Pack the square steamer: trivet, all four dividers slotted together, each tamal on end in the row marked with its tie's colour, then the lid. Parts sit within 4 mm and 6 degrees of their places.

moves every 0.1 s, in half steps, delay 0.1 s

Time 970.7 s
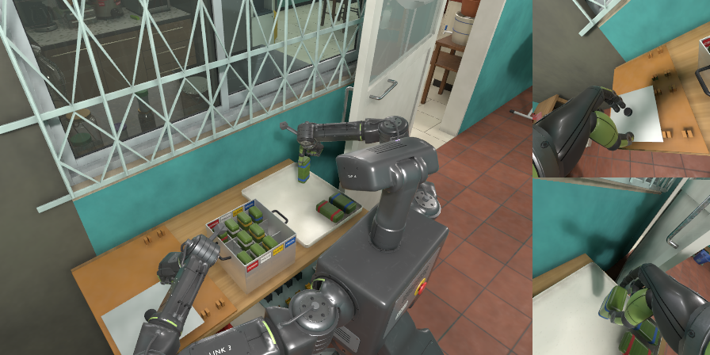C539 R534726559484598506550503587034t515514624i515579625m506545562r490542556l478542551e599662508 L439718408499600500588501453050t515486624i524421625m507421625r490460566l478461560e446671320

R475446415496462499500
R475446415496462499500
R475448415496462499500
R475452415496464499500
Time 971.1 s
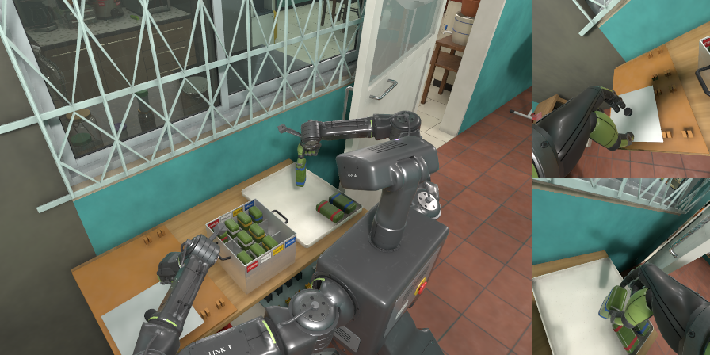C539 R529715541484599500523504597034t515514624i515579625m506545562r490542556l478542551e606657507 L439718408499600500588501453050t515486624i524421625m507421625r490460566l478461560e446671320

R475458415496464499500e509482495
R475468415496462501500e507484495
R473480413496462501500e499486496
R472490411496462499500e492490499
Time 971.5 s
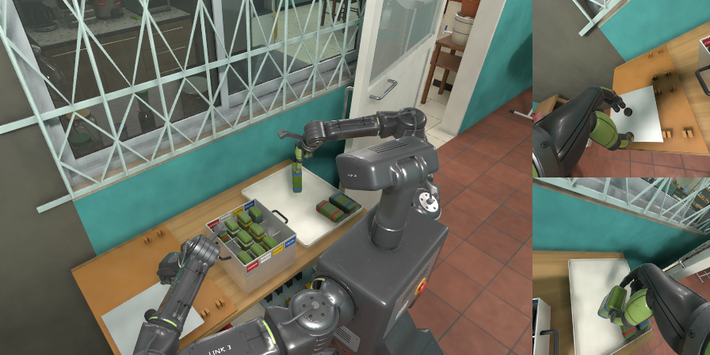C539 R523707522485599493495506600034t515514624i515579625m506545562r490542556l478542551e609653506 L439718408499600500588501453050t515486624i524421625m507421625r490460566l478461560e446671320

R472494411496462499500e488492500
R475496413496462501500e488492500
R475498413496464501500e484490500
R472496411496464499500
